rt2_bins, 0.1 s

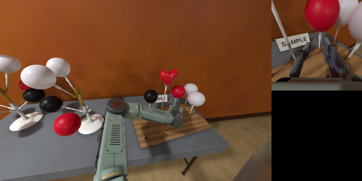R 584 -619 149, 62 -75 -24, -77 -64 2, 34. Base. Camera 234 -45 638, 74 -42 -52, -50 -87 0

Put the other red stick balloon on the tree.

0 132 118 124 128 128 125 182 128 128 128
